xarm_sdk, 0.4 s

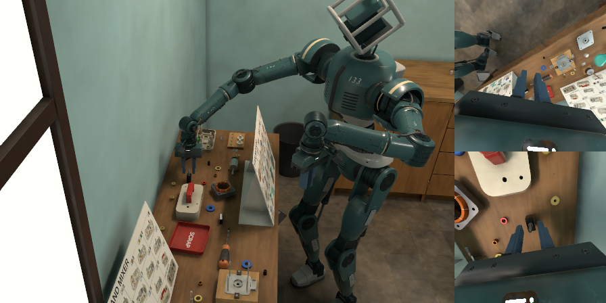R 600 -316 57, 7 10 -99, 85 -53 0, 29. L 500 296 371, 0 -1 -100, 98 18 0, 16. Base. Camera 1304 1165 1275, -43 -71 -56, -86 50 2
right.set_servo_cartesian([600.4, -316.1, 56.7, 179.7, -7.1, 57.9])
right.set_gripper_position(227)
left.set_servo_cartesian([499.9, 296.4, 370.6, 180.0, 0.3, 100.4])
left.set_gripper_position(125)
base.move(0.0, 0.0, 0.0)

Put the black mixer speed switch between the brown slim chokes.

right.set_servo_cartesian([600.7, -314.9, 37.8, 179.6, -7.1, 57.9])
left.set_servo_cartesian([499.9, 296.2, 370.7, 180.0, 0.3, 100.4])
base.move(0.1, 0.2, 0.0)
